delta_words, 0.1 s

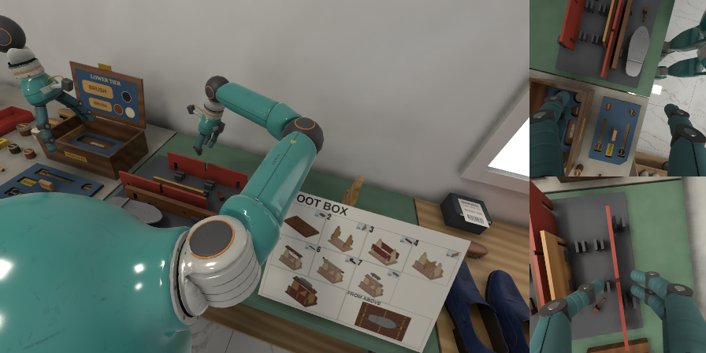R -144 551 751, -23 96 15, 38 -6 92, 36, tips 0 -27 145, 12 26 146, -12 26 147. L -471 440 621, 26 97 -2, -10 1 -99, 126, tips 0 75 145, 12 -74 147, -12 -74 147. Base. Camera 711, 7 66 75, 99 -11 0

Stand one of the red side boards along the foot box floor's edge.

R left 13 down 20 away 3 ccw 4 close 1t500500500i500500500m500500500 L right 0 B500500500
